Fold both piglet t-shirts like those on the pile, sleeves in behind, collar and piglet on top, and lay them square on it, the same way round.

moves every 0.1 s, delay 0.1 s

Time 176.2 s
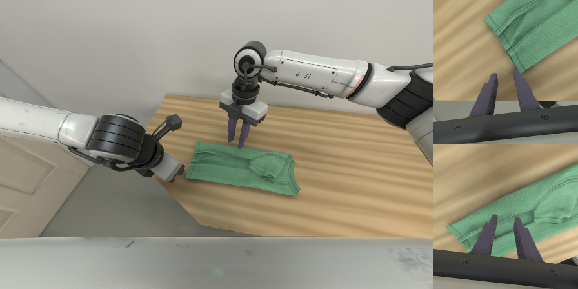C554 R513603326498599489575494434033e582536299 L464606303507595531583512446033e386525284 E500554

R485504506500489501500 L508503499502491496500e507505506
R483504505500490501500 L508504499502493497500e507506507
R481505506500490502500 L508503499502494497500
R480506506500489502500 L508503499502493497500
R478507506500489501500 L508504499501493496500
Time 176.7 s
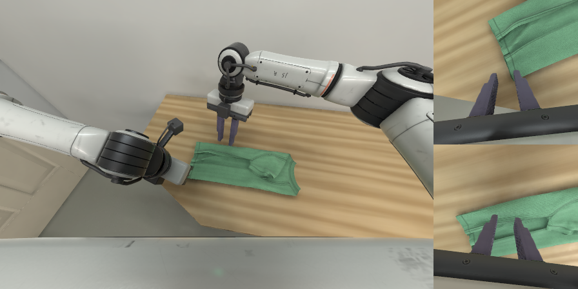C554 R504605330497599487587496451033e572538302 L469608303508593537591508460033e391528288 E500554

R476506506501490501500 L507504500501493496500
R475507506501490502500 L506504500502493497500
R474508506500490502500 L507504499502493497500
R473508506500490502500 L507504499501494496500
R471508506501490502500 L506504500502494496500
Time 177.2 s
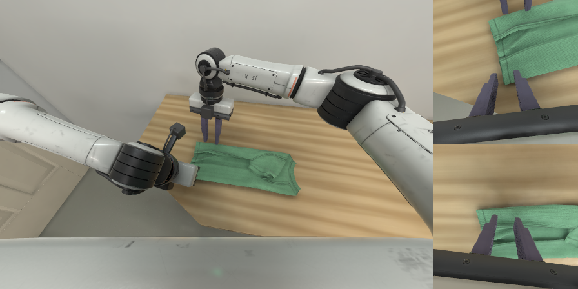C554 R490609333497599486595498469033e558540303 L473610302508591541596503473033e395532291 E500554

R472508506501490501500 L505504500502494497500
R483505504 L503503499501496499500
R495501501500498501500
R500500500
hold
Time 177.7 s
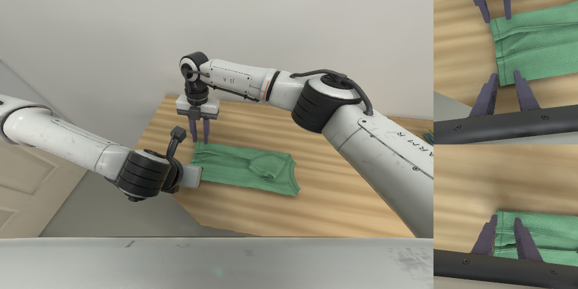C554 R481612335497599486598500481033e545541302 L475612302508590543598500480033e398536293 E500554

hold
R499505500 L499504500499500500500
R497509499 L499507500499500500503
R497511498499500500500 L499508501499500500500
R498509499 L499507501499500500500
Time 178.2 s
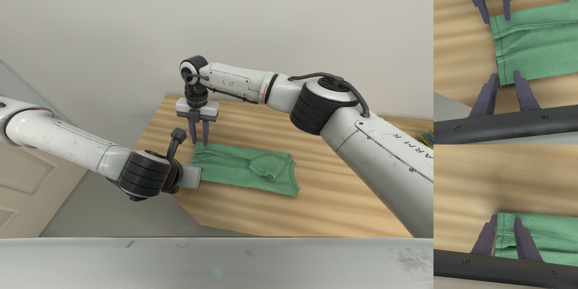C554 R480614335497599486598500481033e544542302 L474613302508590542598500480033e398536293 E500554

R499507500 L499507500
R500506500 L500506500
R500505500 L500505500
R501505501 L500505500
R500504500 L500504500500500500497e501499501
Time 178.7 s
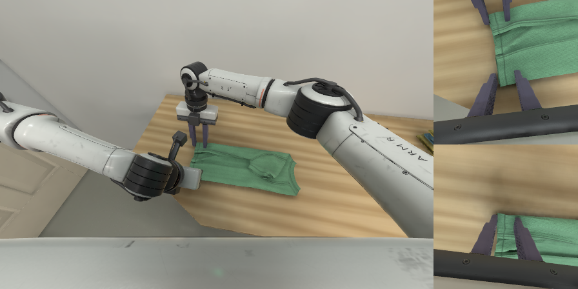C554 R480618334497599485598500481033e543544302 L474617303508591541598500480036e397539293 E500554

R500503500 L500503500500500500509
hold
hold
hold
hold
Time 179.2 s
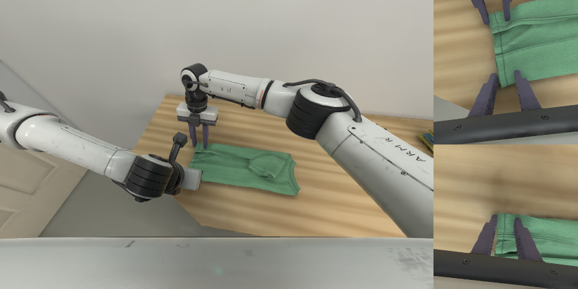C554 R480619334497599485598500481033e543545301 L474618303508591542598500480035e398538293 E500554

hold
L500501500
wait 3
L500502500
R500502500499500500497 L500502500500500500496
R501502500 L501502500
R502502499500500500492 L502502500500500500490
R503502499 L502502499499500500490
R503502500500500500496 L502502500499500501497
R503502500 L503502500
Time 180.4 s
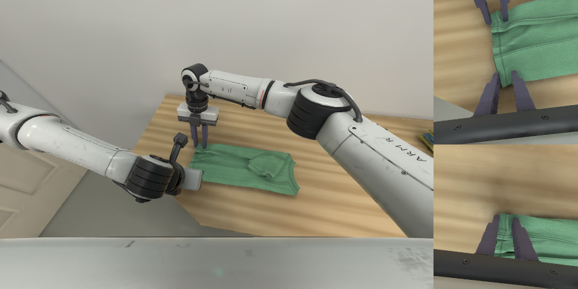C554 R480619334497599485598500481025e544545302 L475618303509590542598500480024e398539293 E500554

R503502500500500500495 L503502500500500500495
R503502500 L503502499
R503502500500500500496 L502502499500500500496
R504502499 L503502500
R504502499500500500496 L503502500500500500496
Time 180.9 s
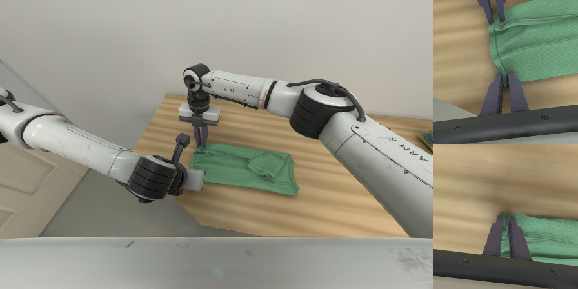C554 R482619334497599485598500481012e545545302 L476618302509590542598500480013e400539294 E500554

R503502500 L503502500
R503502500 L502502500
L502502500
hold
hold
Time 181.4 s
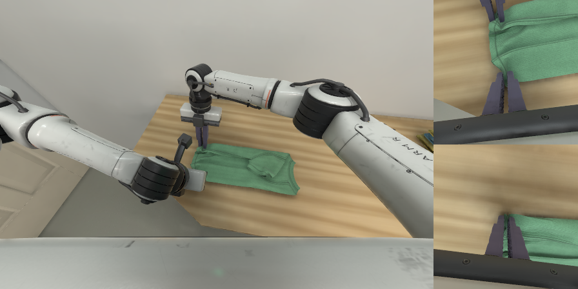C554 R483619334497599485598500481008e547545302 L477618302509590542598500481008e401540295 E500554

R501502500499500500495 L500502500499500500495
hold
hold
R501502500500500499500
L500502500
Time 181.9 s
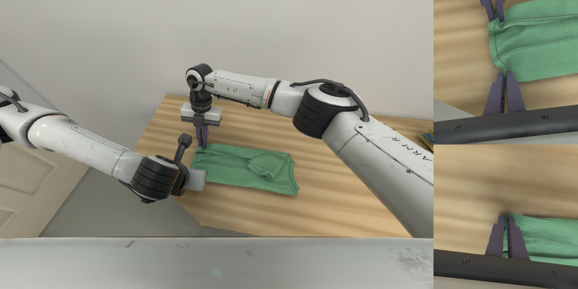C554 R483619334496599484598501481008e547545302 L477618302509591541598499481005e401540295 E500554

hold
hold
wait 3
R503496500 L502495500
R506489500 L504489499
R508483500 L507485499499500501500
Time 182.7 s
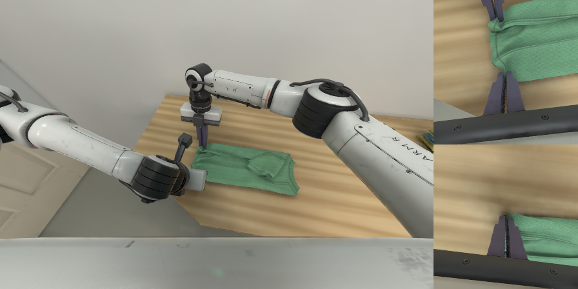C554 R483618334497599484598500481004e547544302 L477618302509591541598499481005e401539295 E500554

R509482499499500501500 L509483499
R510482499 L510483498
R512482499498500500500 L511483498499501500500e512486506
R514481498 L513481498
R516479498498500500500 L516479498499500500500
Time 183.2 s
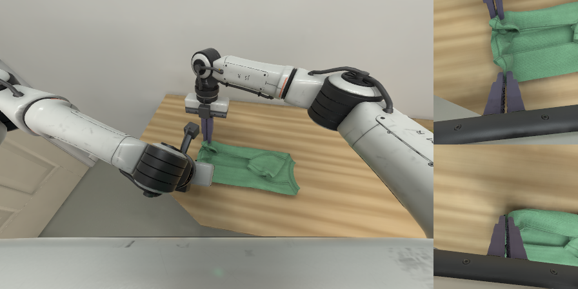C554 R489608333497599483598500481004e554540303 L482608301508591540598500481005e407533297 E500554

R519478497 L519479497498500501500
R521478497498500500500 L521479496
R522480497 L522479496499500500500
R522481497498500500500 L523481496499500500500
R523483496498500500500 L523483497498501500500
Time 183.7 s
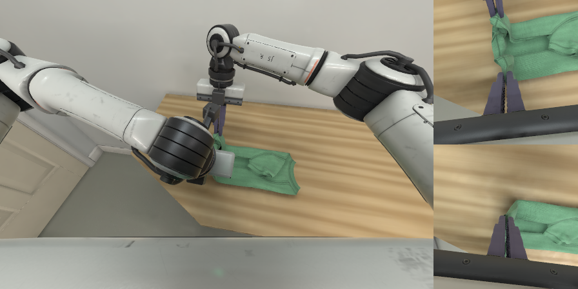C554 R498597332496598481598500481004e564534303 L491597299507592538598500481005e418526301 E500554

R523485497498500500500 L522485497
R522486497498500500500 L521486497499500500500
R522487497498500500500 L522487496499500500500
R523491496 L523491496
R523494496498500501500 L523494496499500500500
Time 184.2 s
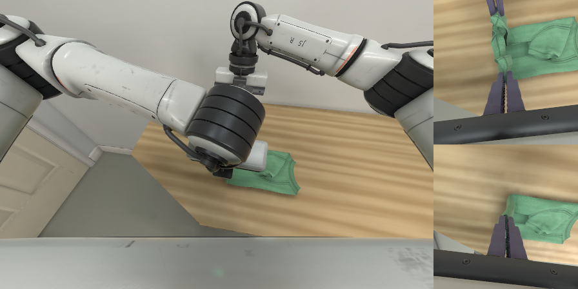C554 R510588330496597478598500481004e575531302 L504588297507593535598500481005e431522302 E500554

R523497496 L523497496498500500500
R523500496 L524500496
R523502496498500500500 L524502496499501500500
R522502496 L523502496499501500500
R521504496 L521504497
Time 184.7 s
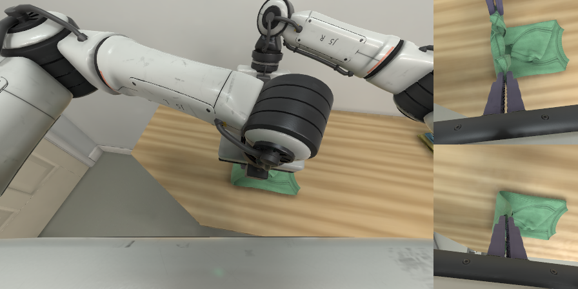C554 R525586328495597475598500481004e586532298 L518586295506594533598500481005e444521302 E500554

R520506497e517499492 L519506497499500500500
R518508497 L518508497499500500500
R515509498 L516510497499500500500
R509507499 L509507499
R503503499 L503502500
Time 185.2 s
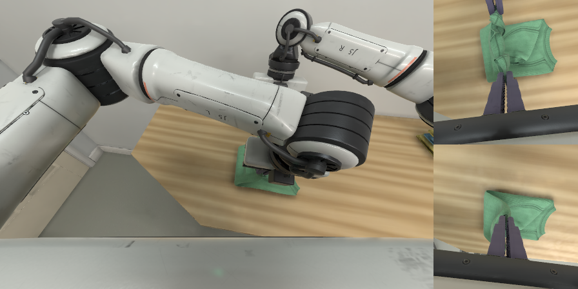C554 R535591326495597475598500481004e594533294 L528590293506595530598500481005e455524301 E500554

hold
hold
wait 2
R499500501 L499500500 B500500499
B500500497
R499500501 L499500501 B500500496
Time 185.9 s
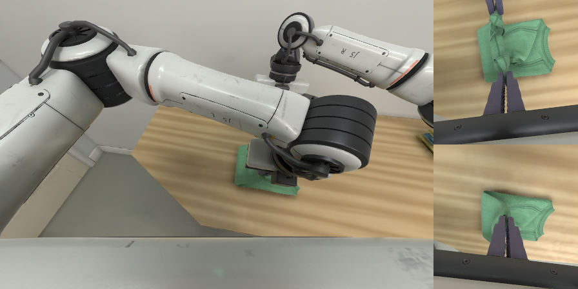C554 R536591326495597474598500481004e595534294 L529591293506595530598500481005e455524301 E500554

R498500501500499500500 L498500501 B500500494
R496499501 L497500501500499500500 B500500492
R495500501500499500500 L497500501 B500500490
R494500502500498500500 L496500502500498500500 B500500488
R493500503500498500500 L495500502 B500500486
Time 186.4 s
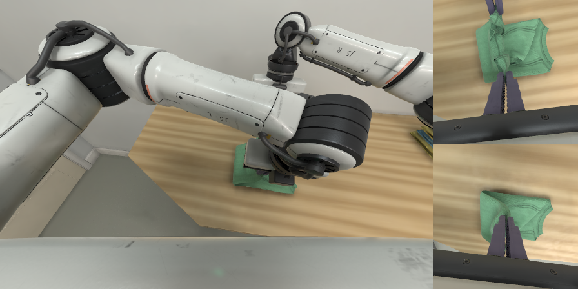C554 R534591327495597474598500482004e593534295 L528591294506595531598500482005e454524301 E500554

R491500503500498500500 L493500502500498500500 B500500485
R489500503500498500500 L492500502500498501500 B500500484
R488500503501497500500 L492500503500497501500 B500500483
R488500503501497500500 L491500503500497500500 B500500481
R487500504500497500500 L490500503500497500500 B500500480
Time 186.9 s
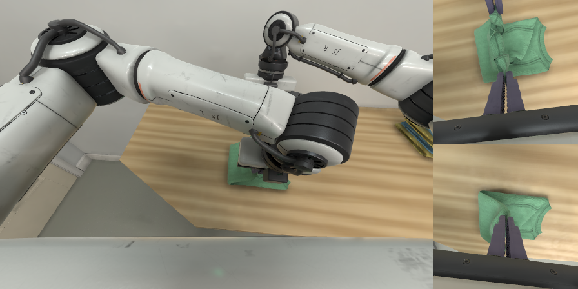C554 R529591328497597474599500487004e588533297 L524591295504595531599500486005e452524301 E500554

R485500504500496500500 L490500503500497500500 B500500479
R484500504500496500500 L489500504500496500500 B500500478
R484500503500496501500 L488500504500496500500 B500500478
R483500503500496501500 L488500503500496501500 B500500477
R482500503500496500500 L487500503500496501500 B500500477
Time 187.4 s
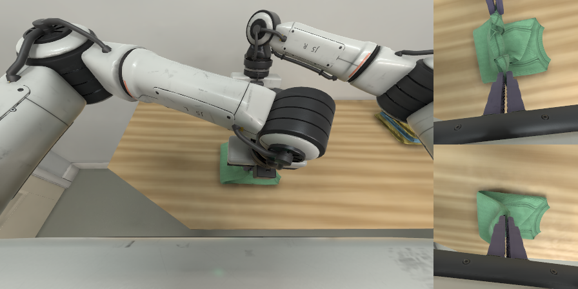C554 R521591330498597474600500493004e580533300 L519591297503595531600500493005e447524303 E500554

R481500503500496500500 L487500503500496500500 B500500476
R481500503501496500500 L486500502500495500500 B500500476
R481500503501495500500 L487500502499495500500 B500500476
R481500503500495500500 L487500502500496500500 B500500477
R481500502500495500500 L486500502500496500500 B500500477
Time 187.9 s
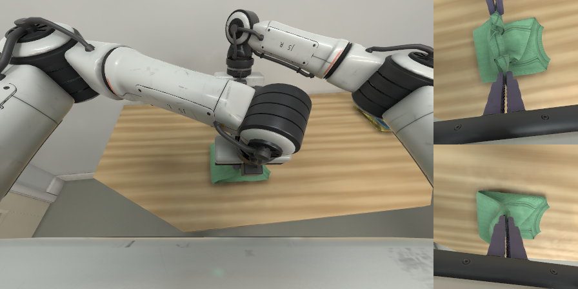C554 R511591332500597474600500501004e569533302 L512591298499595531600500502005e442524303 E500554

R481500501500496500500 L486500502500495500500 B500500477
R481499501500496500500 L487500501500496500500 B500500478
R482500501500496500500 L487500501500496501500 B500500479
R482500500501496500500 L487500501500496501500 B500500480
R483500500501496500500 L487500501500496500500 B500500481
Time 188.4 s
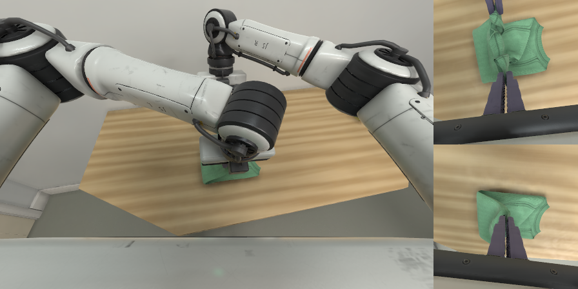C554 R501591333503597474599500510004e557532303 L504591299497595531599500510005e436524303 E500554

R483500500500496501500 L488500501500496500500 B500500482
R484500500500496500500 L489500500500496500500 B500500484
R486500500500496500500 L490500500500497500500 B500500485
R487500499500497500500 L490500500500497500500 B500500486
R487500499500497500500 L491500500499497500500 B500500488
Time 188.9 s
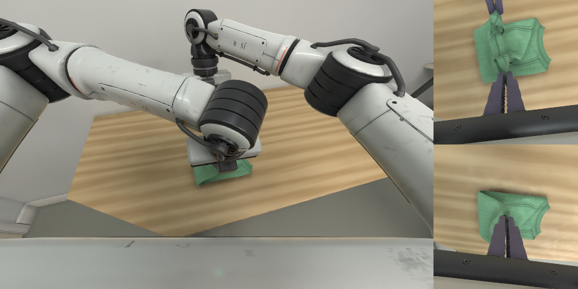C554 R491591332505597475598500519004e546531303 L497591299494595531598500519005e430524303 E500554

R488500500500497500500 L492500500499498500500 B500500490
R490500500500498500500 L492500500500498500500 B500500491
R492500499501498500500 L494500500500498500500 B500500493
R493500499 L496500499500498501500 B500500495
R494500499500499500500 L496500499
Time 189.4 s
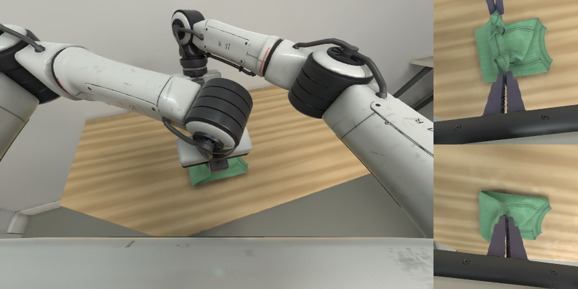C554 R485591332506597475597500524004e539531301 L493591299493595530597500523005e426524302 E500554

R495500500 L496500500
R496500500500499500500 L497500500500499500500
R498500500 L498500500
hold
hold
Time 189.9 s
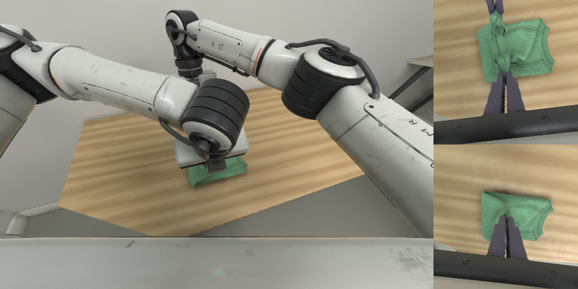C554 R483591332507597475597500525004e536530301 L491591299492595530597500526005e425524302 E500554

hold
R504501501 L504501501
R509502502 L509502502
R512503503 L511504503500501500500
R511504503 L511505503
R511507503499501500500 L511507503
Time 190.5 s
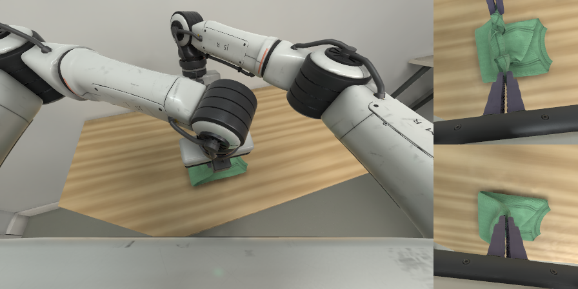C554 R486592333507597475597500525004e539531302 L494592300492595530597501525005e428525303 E500554

R512509503 L513508503
R513511503499500500500 L513510504499500499500
R513512503 L513512504
R513513503 L512513503
R512513503499500500500 L512513503
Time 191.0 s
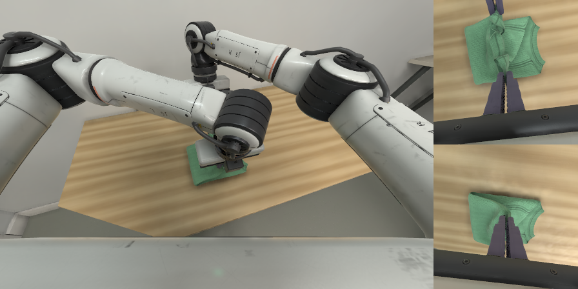C554 R492597334506596474597500525004e545534303 L501597302492595529597500525005e434528303 E500554

R511512503 L511512503499501499500
R509511503 L509511502
R508510502499500499500 L508511502
R509510502 L508510502500500500500
R508510502 L508510502499500500500
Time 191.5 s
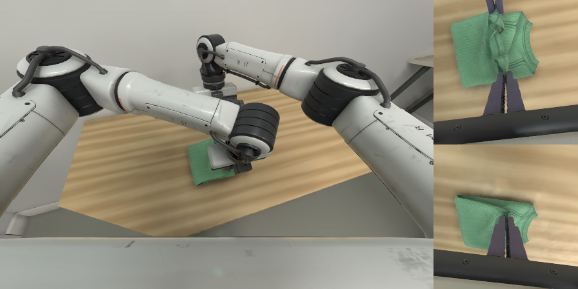C554 R498604336507596472597500525004e548537303 L506603303493596528597500525005e438532303 E500554

R507510502 L507510502
L504506501
R501502500
hold
R500500500
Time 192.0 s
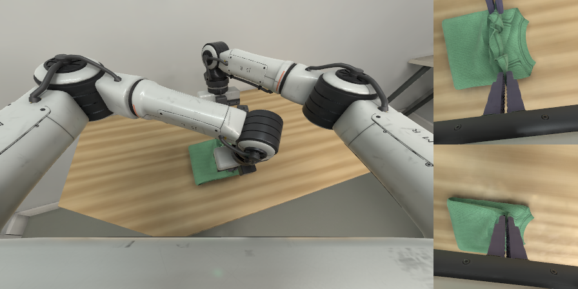C554 R501607336507596472597500525004e550539303 L509607304493596527597500525005e441534303 E500554

R500500500
R503503501 L503503501
R507506502 L507506502
R508508502 L508508502
R506507501 L506508502
R505507501 L505507501
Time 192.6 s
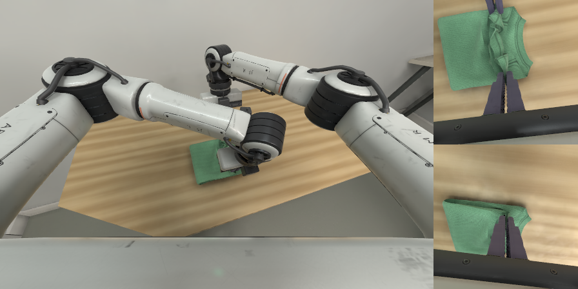C554 R503610337507596472597500525004e552540303 L511609305493596527597500525005e443535303 E500554

R504507501 L504506501
R503507501 L503506501
R502506501 L503506500
L502504500
R501501500
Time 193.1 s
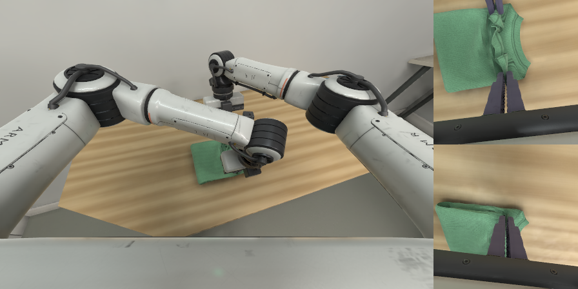C554 R505613338507596472597500525004e553542303 L514613305493596527597500525005e445537303 E500554

hold
hold
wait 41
R501501501 L501501500
R503502501499500500513 L503502501500500500512
R505502501 L505502501
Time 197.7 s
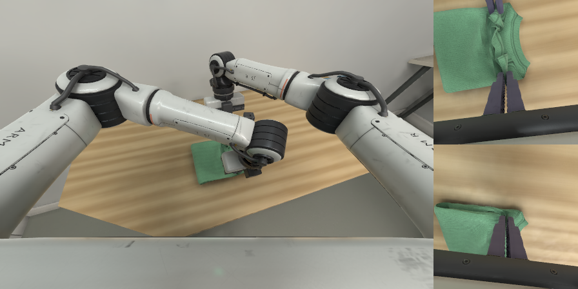C554 R506614338507596472597500525004e553542303 L514614305493596527597500525005e446538303 E500554

R506501501500500500530 L506501501500500500529
R507501502 L507501502
R507501502 L506501502
R505501501 L505501501
R504501501 L504501501
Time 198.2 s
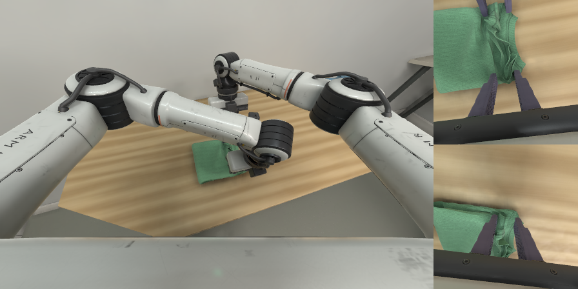C554 R509614338507596472597500525034e555543303 L517614306493596527597500525034e449538302 E500554

R505501502 L505501502
R507501502 L507501502
R509501502 L509501502
R510501502 L511501502
R511501503 L511501503
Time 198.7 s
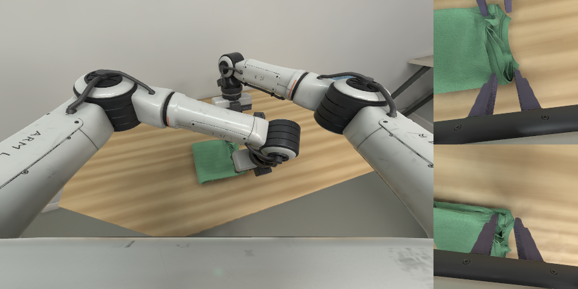C554 R513615339507596472597500525034e557543303 L521615307493596527597500525034e452539302 E500554

R512501503 L511501503
R511501503 L511501503
R511501503 L511500503
R510500502 L510500502
R508499502 L508499502
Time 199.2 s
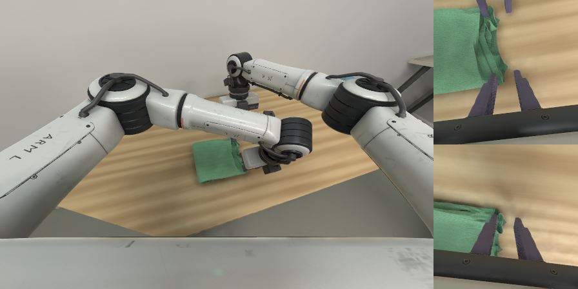C554 R519615341507596472597500525034e562543303 L527615309493596527597500525034e458539300 E500554

R505494502 L505495501
R503489501500500500503 L503489501500500500503
R501481500 L502481501
R501477500 L501477501
R500484500 L500485500
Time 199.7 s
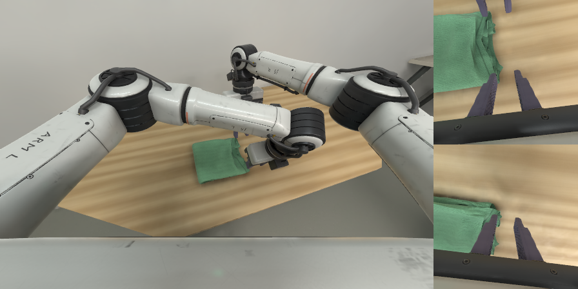C554 R521609342507596472597500525034e564540303 L529609309493596527597500525037e460537300 E500554

L500495500
hold
hold
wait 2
R488492497501500500500 L488492497
R476484494 L476484494501500500500
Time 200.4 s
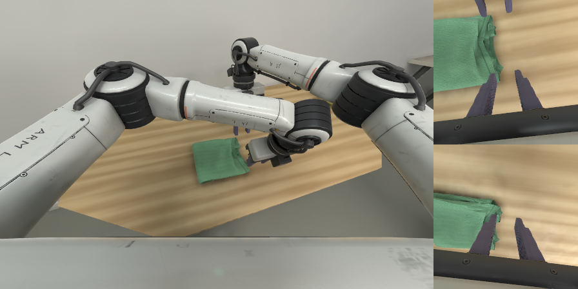C554 R521606341507596472597500524037e564538303 L529606309493596527597500525037e460535300 E500554

R471481493501500500500 L471482493502500500500
R472485493502500501500 L471485493
R472490493 L472489493501500501500
R470493492501500500500 L471493493501500501500
R469497492501500500500 L469497492501500501500
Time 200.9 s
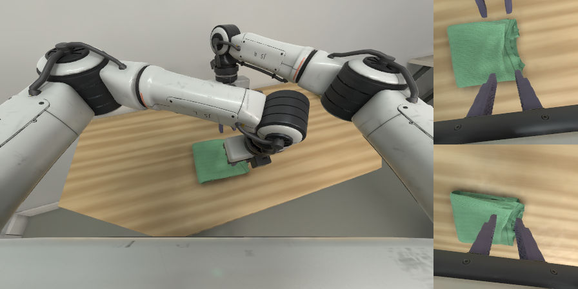C554 R505598338507596474597500525037e557535304 L513598305493595530597499525037e446530303 E500554

R469500492502500501500 L469500492501500501500
R469502492 L469502492501500501500
R469502492501500500500 L469502492501499501500
R472503493502500500500 L471503493501500501500
R476503494502500501500 L475503494501500501500
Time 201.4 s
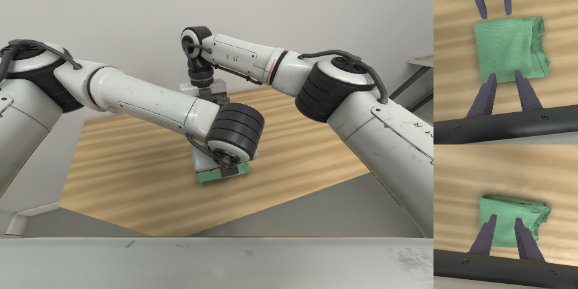C554 R489598333506597477597500525037e544534303 L498598301492594532597499525037e432530303 E500554

R480505495 L479505494501500501500
R482506496 L482507495
R485509496501500500500 L485509497
R487511497 L488511497501500501500e492502499
R490513498501500501500 L490513497
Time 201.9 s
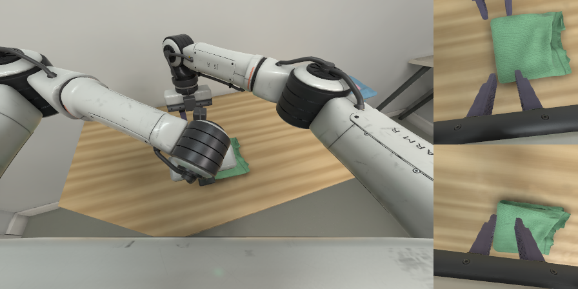C554 R478602330506598479597500525037e535536300 L486602298492594534597500525037e422531302 E500554

R493514498 L492513498
R496509499 L496509499
hold
R500500500
hold
R500501500 L500501500
